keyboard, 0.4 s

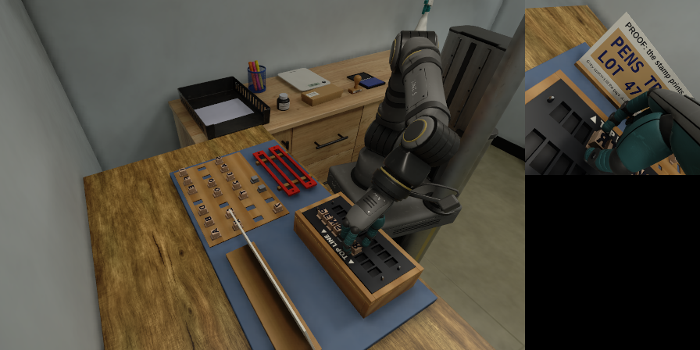R 164 452 329, -1 100 2, -90 0 -44, 11, tips 19 20 104, 18 58 106, 4 28 69. Base. Camera 550, -1 65 76, 100 1 0

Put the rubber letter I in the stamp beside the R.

> a50 r13 w38
